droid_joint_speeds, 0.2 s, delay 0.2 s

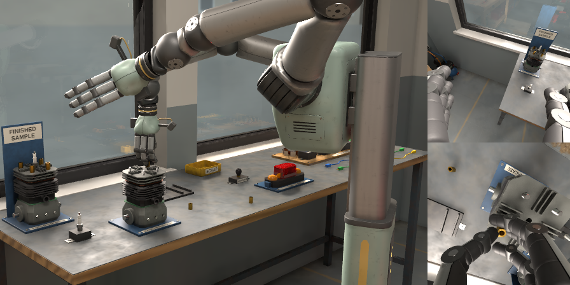R joints 105 11 -114 77 -73 18 59, 602 -68 202, 0 0 -100, -11 99 0, 8, tips 0 -10 144, 23 -3 141, 0 16 148, -23 -4 141. L joints 42 139 -42 141 -12 -1 -146, 470 420 470, 86 -7 -50, -8 -100 0, 126, tips 0 76 145, 23 -74 147, 0 -74 147, -23 -74 147. Torso joints 767. Base. Camera -253 1536 661, 36 -91 -22, -93 -37 1

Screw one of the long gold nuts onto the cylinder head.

[0.01, -0.01, 0.01, 0.00, -0.01, 0.00, 0.01, 0.92, 0.000, 0.000, 0.000, 0.000, 0.006, 0.000, 0.000, 0.006, -0.005, 0.000, 0.006, 0.000, 0.01, 0.01, -0.01, 0.01, 0.00, 0.00, 0.00, 0.00, 0.000, 0.000, 0.000, 0.000, 0.000, 0.000, 0.000, 0.000, 0.000, 0.000, 0.000, 0.000, 0.000, 0.000, 0.000, 0.00]
